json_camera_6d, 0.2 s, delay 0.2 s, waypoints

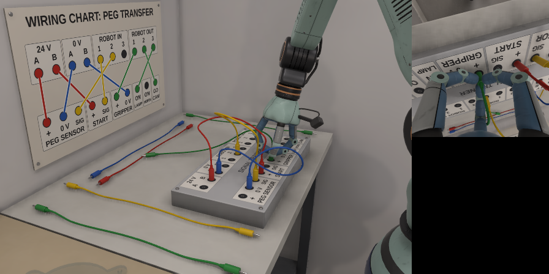R 163 45 948, -20 94 28, -91 -7 -41, 8, tips 0 -12 132, 10 6 131, -10 6 131. Base. Camera 436, -1 -93 -36
{"arm": {"position": [0.163, 0.045, 0.948], "rotation": [0.368, 0.340, -0.866, -0.907, -0.073, -0.414], "gripper": 0.008, "thumb": [0.000, -0.012, 0.132], "index": [0.010, 0.006, 0.131], "middle": [-0.010, 0.006, 0.131]}, "base": [0.000, 0.000, 0.000]}

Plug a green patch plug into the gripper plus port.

{"arm": {"position": [0.162, 0.052, 0.950], "rotation": [0.367, 0.337, -0.867, -0.907, -0.077, -0.414], "gripper": 0.000, "thumb": [0.000, 0.001, 0.123], "index": [-0.006, -0.004, 0.118], "middle": [0.005, -0.003, 0.119]}, "base": [0.000, 0.000, 0.000]}
